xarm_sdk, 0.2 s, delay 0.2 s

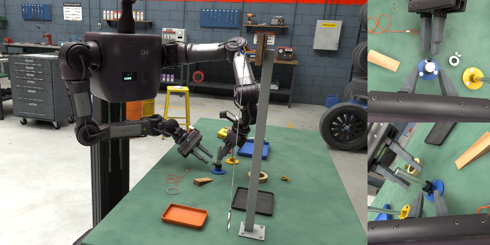R 390 191 49, 80 37 -47, -1 -78 -62, 21. L 446 217 76, -42 -19 -89, -41 91 0, 40. Base. Camera 1259 -672 539, -74 62 -27, 63 78 5
right.set_servo_cartesian([390.3, 190.6, 48.8, -126.9, -38.7, -40.3])
right.set_gripper_position(161)
left.set_servo_cartesian([446.3, 216.7, 76.1, 180.0, -27.4, -155.9])
left.set_gripper_position(312)
base.move(0.0, 0.0, 0.0)

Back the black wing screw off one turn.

right.set_servo_cartesian([401.8, 195.6, 34.5, -127.0, -38.7, -40.6])
left.set_servo_cartesian([436.1, 211.6, 41.9, 180.0, -27.4, -156.5])
